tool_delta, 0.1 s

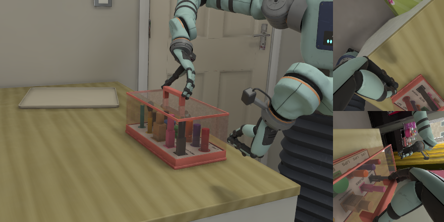R 30 240 1061, -45 86 -26, 51 0 -86, 81, tips 10 -14 102, 22 91 102, 2 101 101. L 150 279 787, -53 25 81, -16 -97 19, 0, tips 10 -33 104, 18 -38 104, 3 -42 105. Base. Camera 1195, 1 27 96, 100 -4 0

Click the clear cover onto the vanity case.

R500500499500500500500t501493496i498509495m501505495 L500500500t501497499i500498500m500501499 B500500500
